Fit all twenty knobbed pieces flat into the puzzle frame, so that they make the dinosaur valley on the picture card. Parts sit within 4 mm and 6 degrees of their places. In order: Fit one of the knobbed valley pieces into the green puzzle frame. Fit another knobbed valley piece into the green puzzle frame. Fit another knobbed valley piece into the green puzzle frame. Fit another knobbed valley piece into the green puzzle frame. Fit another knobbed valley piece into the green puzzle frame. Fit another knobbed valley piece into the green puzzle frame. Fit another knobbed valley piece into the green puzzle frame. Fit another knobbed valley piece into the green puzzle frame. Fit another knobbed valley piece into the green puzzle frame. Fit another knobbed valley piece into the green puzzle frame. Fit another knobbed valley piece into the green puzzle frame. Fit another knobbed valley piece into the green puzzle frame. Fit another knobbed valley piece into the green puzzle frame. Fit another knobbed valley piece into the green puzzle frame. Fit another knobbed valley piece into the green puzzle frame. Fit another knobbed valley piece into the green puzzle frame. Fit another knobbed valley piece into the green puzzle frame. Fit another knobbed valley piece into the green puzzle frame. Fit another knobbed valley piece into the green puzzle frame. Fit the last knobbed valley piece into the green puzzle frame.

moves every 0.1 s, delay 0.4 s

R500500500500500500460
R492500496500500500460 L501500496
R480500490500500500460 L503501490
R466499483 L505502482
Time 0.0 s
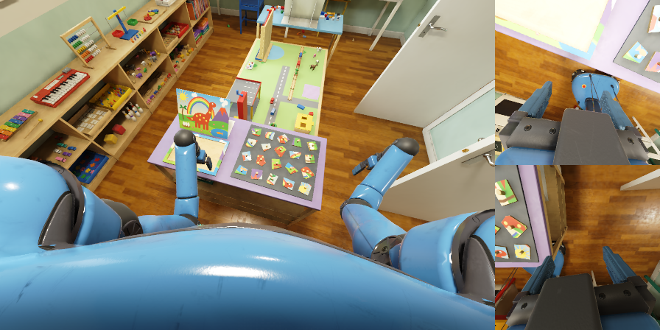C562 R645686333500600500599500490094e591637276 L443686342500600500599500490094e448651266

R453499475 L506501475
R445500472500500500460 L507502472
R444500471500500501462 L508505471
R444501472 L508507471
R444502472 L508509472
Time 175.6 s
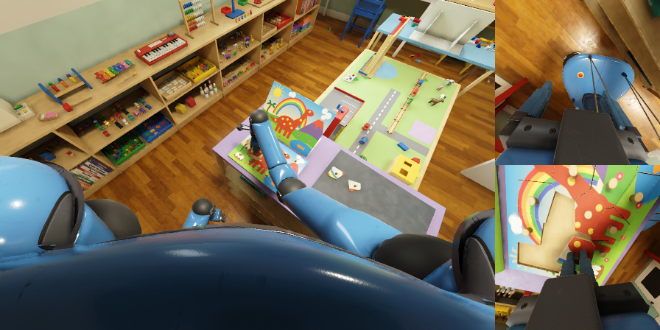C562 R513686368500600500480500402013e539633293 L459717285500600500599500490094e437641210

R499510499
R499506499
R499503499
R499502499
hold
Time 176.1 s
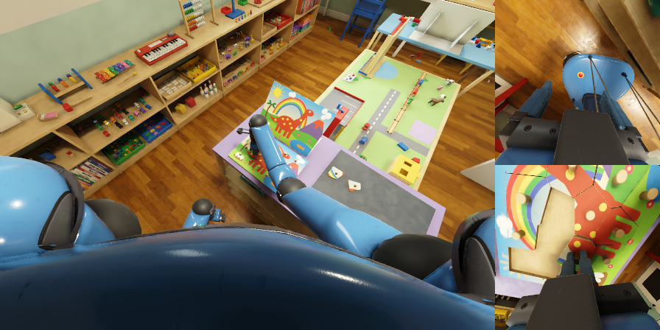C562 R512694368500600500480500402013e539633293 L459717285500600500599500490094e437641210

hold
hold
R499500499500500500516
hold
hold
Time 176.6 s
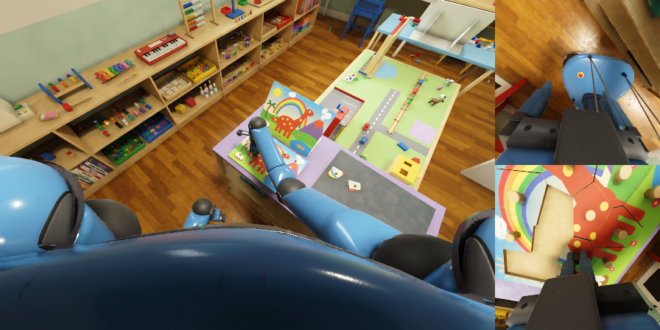C562 R512696368500600500479500402013e538633292 L459717285500600500599500490094e437641210

hold
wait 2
R501495500
R501487500
R500482500
R500481500
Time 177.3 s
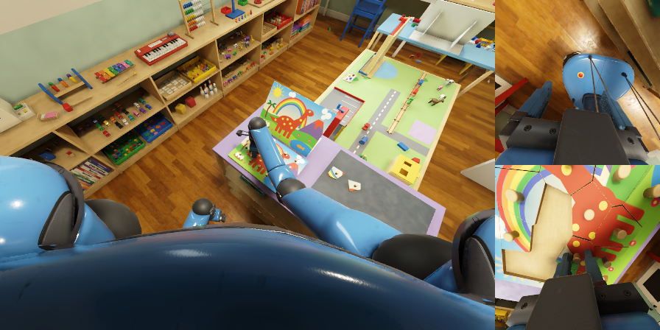C562 R512696368500600500479500402029e538633292 L459717285500600500599500490094e437641210

R500486500
R500494500
hold
hold
B503504500
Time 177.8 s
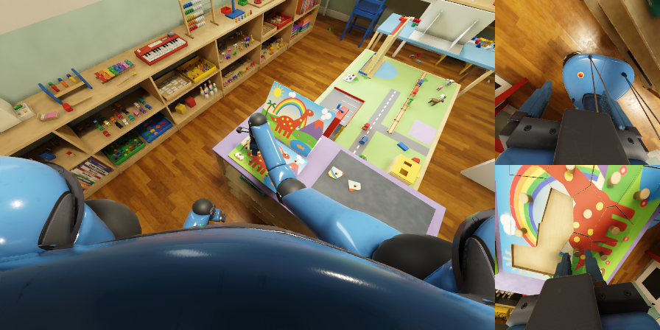C562 R512689368500600500479500402029e538634292 L459717285500600500599500490094e437641210

B510514500
B519526500
B525535500
B527538500
B524534501
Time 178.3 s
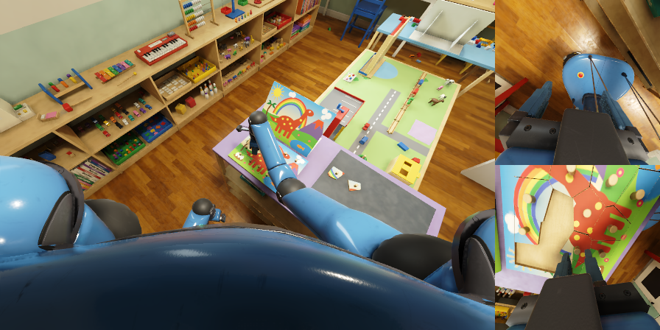C562 R511688368500600500479500402029e538633293 L459716285500600500599500490094e436641211

B517523501
R504497496 B507509500
hold
hold
hold
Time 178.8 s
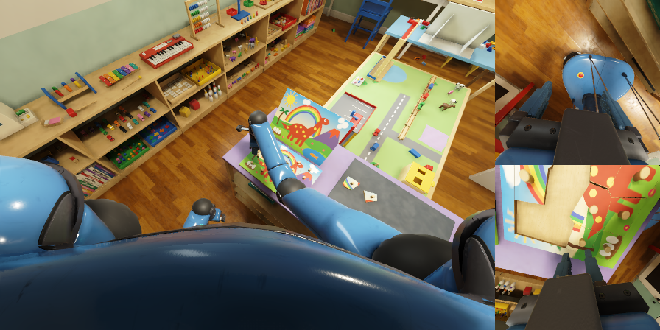C563 R513688367500600500479500402029e540633291 L460717284501600500599499489094e439641208

hold
hold
hold
hold
hold
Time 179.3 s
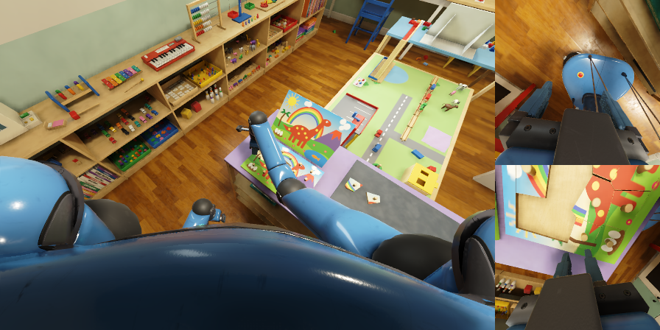C562 R511687368500600500479500402029e537633294 L458716286500600500599500490094e435641211

hold
R504500497
R510500493
R521501484500499500500
R532500476500498500500
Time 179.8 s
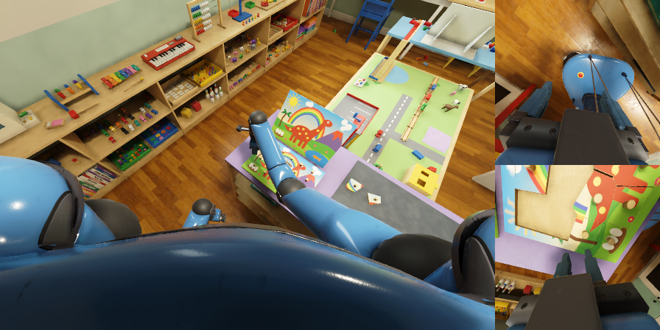C562 R512688368500600500479500402029e538633293 L459716285500600500599500490094e436641210

R544500468500498500500
R551500462500498500500
R553501459499497500500
R553501459499497499500
R552501459499498499500
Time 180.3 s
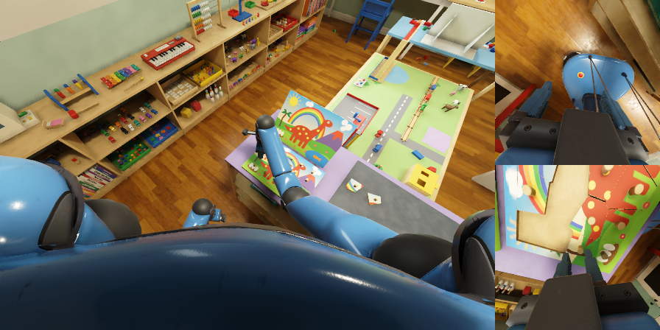C562 R521688361500600500481500402029e544639284 L459717285500600500599500490094e437641210

R552501458499498499500
R552501457500497499500
R551501456500497500500
R550501455499498500500
R549501455499498499500
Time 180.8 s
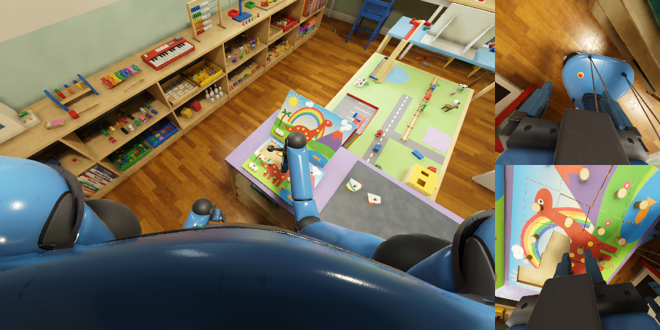C562 R550688339500600500485500401029e555649262 L459717285500600500599500490094e437641210

R549501454499498499500
R548501453499497499500
R547501451
R546501451499498499500
R545500450499497499500
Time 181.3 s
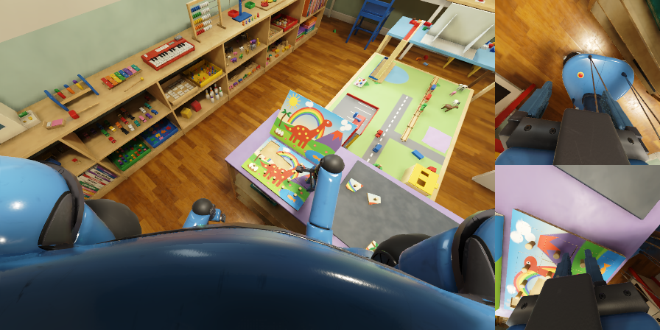C562 R578688315499600501490500400029e557652241 L459717285500600500599500490094e437641210

R545501449499497499500
R545501449499498499500
R544501449499498499500
R543500448499497499500
R541501449499497499500
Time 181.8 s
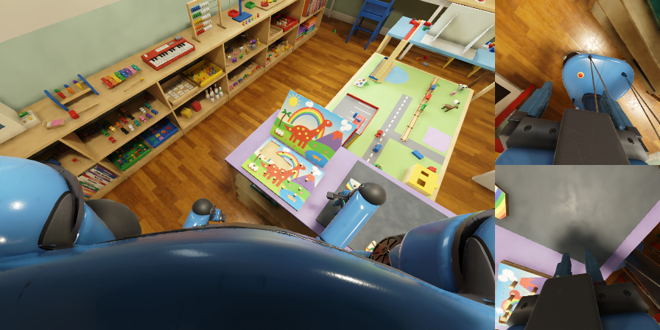C562 R603688288499600501495501400029e549651234 L459717285500600500599500490094e437641210

R535501457
R527500467499499499500
R517500479
R510500488
hold
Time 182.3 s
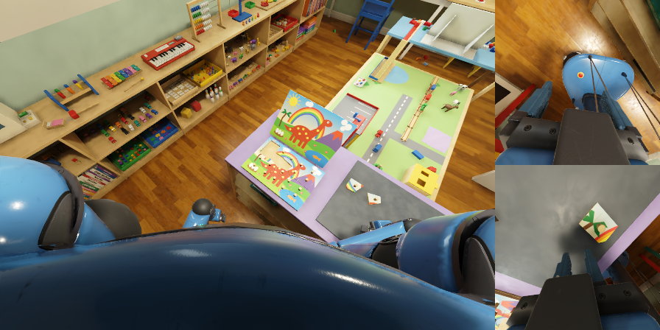C562 R627689260499600501500501400029e553652240 L459717285500600500599500490094e437641210

hold
hold
R500508500499499500500
R500516500
R500516501
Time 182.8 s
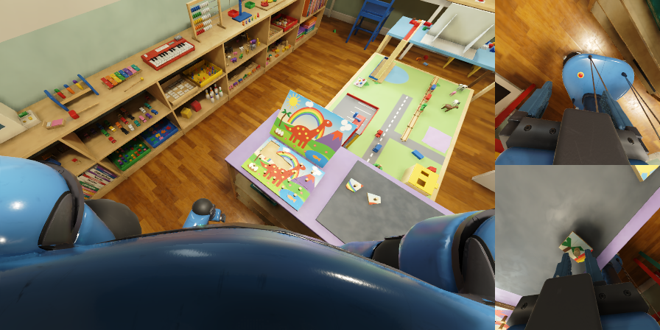C562 R635689249500600501501501400029e559652241 L459717285500600500599500490094e437641210

R500511500
R500505500
R500501500
hold
hold
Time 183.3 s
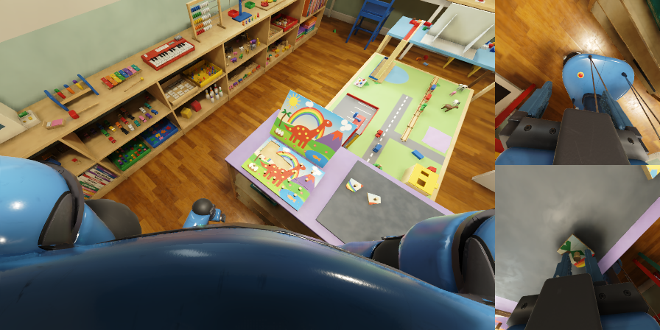C562 R635694250500600500502500400029e558652241 L459717285500600500599500490094e437641210

R500500500500500500472
hold
hold
hold
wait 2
R500496500
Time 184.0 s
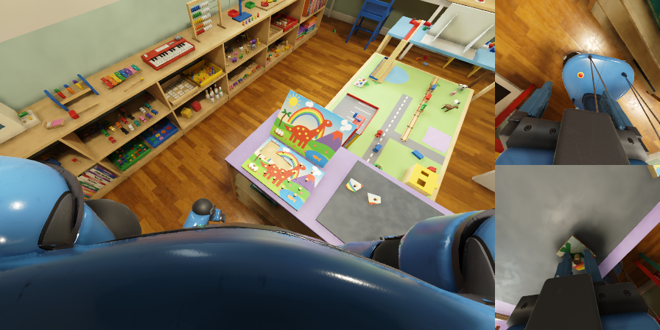C562 R635695249500600500502500400019e557652241 L459717285500600500599500490094e437641210

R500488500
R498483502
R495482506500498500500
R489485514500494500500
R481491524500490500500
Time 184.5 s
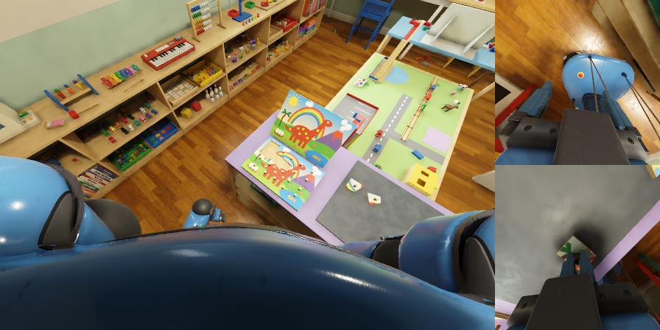C562 R635694249500600500502500400013e557652241 L459717285500600500599500490094e437641210

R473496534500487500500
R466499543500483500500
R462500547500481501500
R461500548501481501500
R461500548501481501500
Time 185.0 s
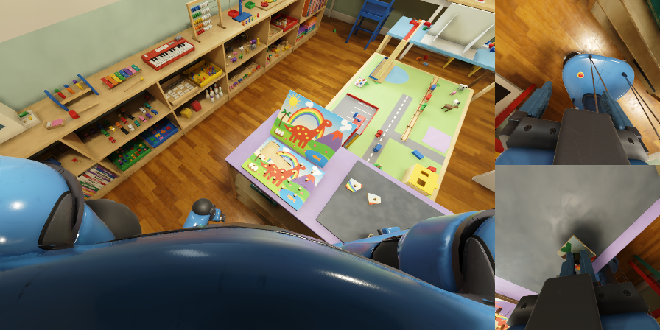C562 R628687258500600499513499401014e555652240 L459717285500600500599500490094e437641210

R461501548501480501500
R461501548501480501500
R461500548501481501500
R460500548501481501500
R460500548501480501500
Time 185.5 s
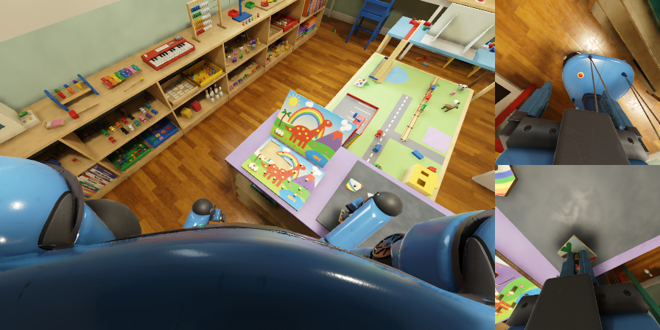C562 R607686284501600498548498412013e549651235 L459717285500600500599500490094e437641210

R460500548501480501500
R459500547501481501500
R459500547501481501500
R459500547500480501500
R458500547500480501500
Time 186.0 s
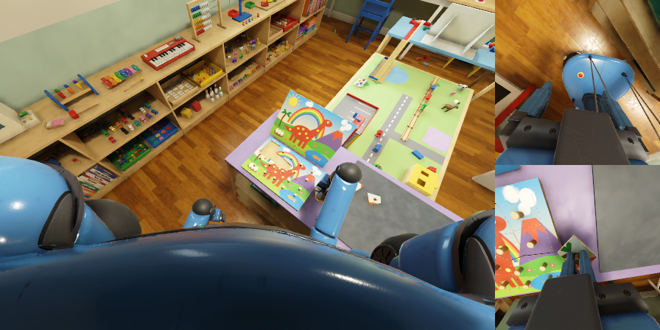C562 R585687310501600499577499436013e556652239 L459717285500600500599500490094e437641210

R458499547501481501500
R458499546501481501500
R458500546501480501500
R457500547501480501500
R457499546500481500500
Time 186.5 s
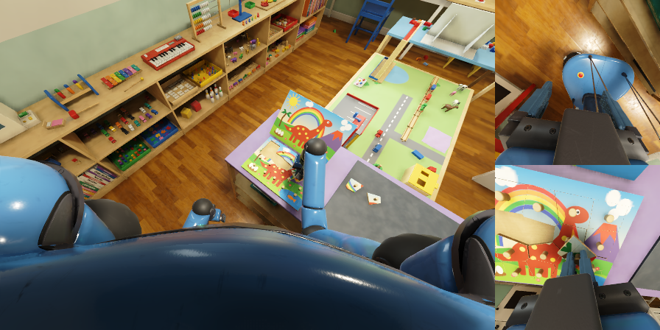C562 R562687335501600499595499469013e558650257 L459717285500600500599500490094e437641210

R461499542500483500500
R468499534501485501500
R478499525501489501500
R486499516501493501500
R493499509
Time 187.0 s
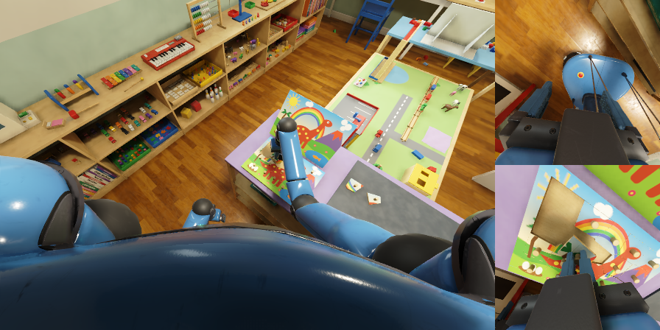C562 R538687360501600499600499506013e551642281 L459717285500600500599500490094e437641210

R497499504500498500500
R498499502500499500500
hold
hold
hold
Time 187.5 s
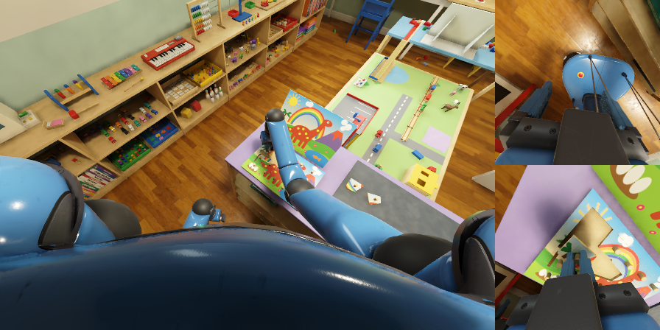C562 R529687370500600499598500520013e546635292 L459717285500600500599500490094e437641210

R501508499500501500500
R501516499
R500517499501501500500
R499513500
R498509499
R498506498
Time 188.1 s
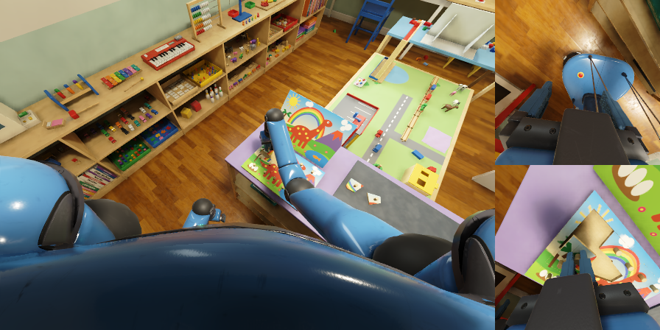C562 R529688370500600499598500520013e545634293 L459717285500600500599500490094e437641210

R498504498
R498502499
hold
hold
R499502500499500500516
